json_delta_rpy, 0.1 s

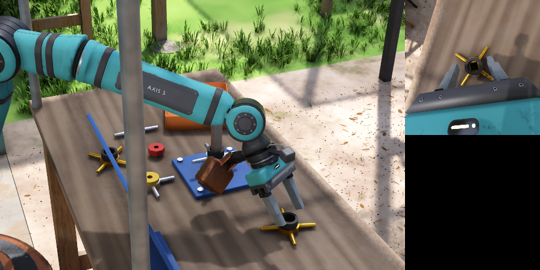R 741 -541 48, 27 -48 -83, -88 -48 0, 64. Camera 103 -1528 951, 34 78 -52, 92 -40 1

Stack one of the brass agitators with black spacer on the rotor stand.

{"arm": {"position": {"x": 0.0, "y": -0.2, "z": -6.4}}}
